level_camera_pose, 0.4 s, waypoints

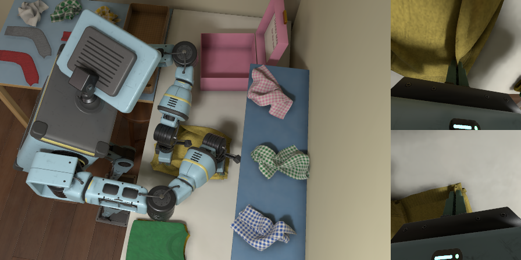R 97 1591 589, 18 97 -17, -13 -14 -98, 3. L -124 1594 633, -1 99 -14, -15 -14 -98, 2. Base. Camera 2399, -1 90 44, 100 1 0
R524898397518597483487486402003 L469898408499599486485486402002 B500500500

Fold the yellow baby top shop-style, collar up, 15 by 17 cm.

R524898397518597483487486402001 L469899408499599486485486402000
